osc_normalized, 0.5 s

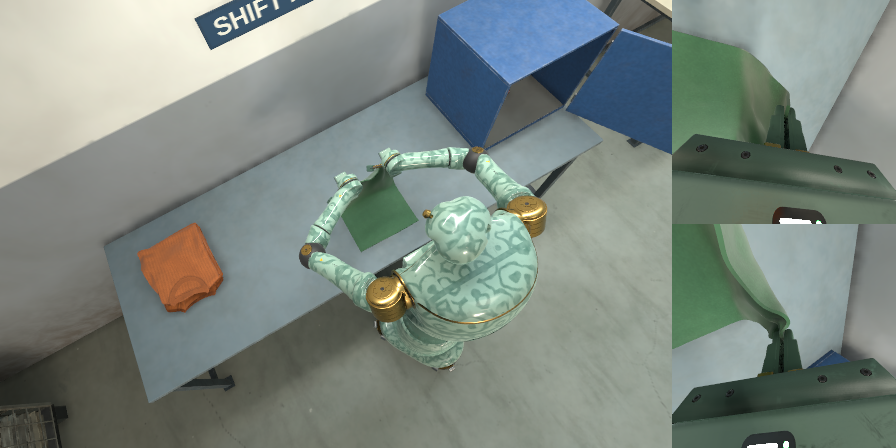R 575 -102 201, 49 -19 -85, 87 -1 50, 3. L 577 113 199, 50 -5 -87, 87 1 50, 3. Base. Camera -120 364 1547, 39 -10 -92, -48 -87 -11

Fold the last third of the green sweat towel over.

[0.090, -0.002, -0.093, -0.009, -0.028, 0.006, 1.00, 0.093, 0.001, -0.094, 0.000, -0.016, 0.004, 1.00, 0.000, 0.000, 0.000]
